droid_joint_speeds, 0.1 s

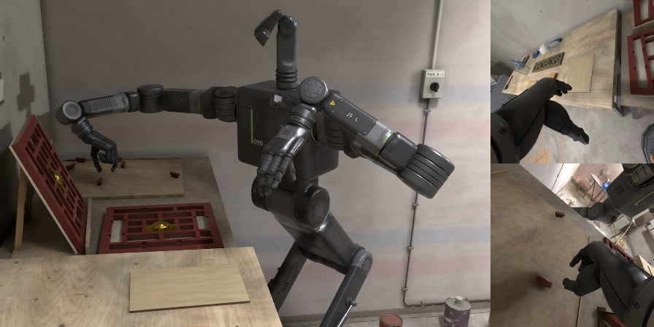R joints 80 78 -79 75 114 -116 -137, 321 -518 927, 0 2 -100, -74 67 2, 16, tips 15 25 124, 15 69 125, 7 43 74, -10 41 66, -21 40 59. L joints 77 69 -39 142 80 -103 64, 338 253 1082, 0 0 -100, -100 0 0, 96, tips 15 12 123, 21 -106 124, 4 -106 125, -13 -107 122, -28 -104 102. Torso joints 276. Base. Camera 1240 1021 1497, -69 -66 -30, -70 72 2

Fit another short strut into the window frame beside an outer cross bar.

[0.09, -0.10, -0.34, -0.45, -0.08, 0.12, -0.45, 0.84, 0.000, 0.000, 0.000, 0.000, 0.000, 0.000, 0.000, 0.000, 0.000, 0.000, 0.000, 0.000, 0.000, 0.000, 0.000, 0.03, 0.00, 0.01, -0.01, 0.02, -0.02, 0.00, 0.00, 0.000, 0.000, 0.000, 0.000, 0.000, 0.000, 0.000, 0.000, 0.000, 0.000, 0.000, 0.000, 0.000, 0.000, 0.000, -0.007, 0.000, 0.000, 0.00]
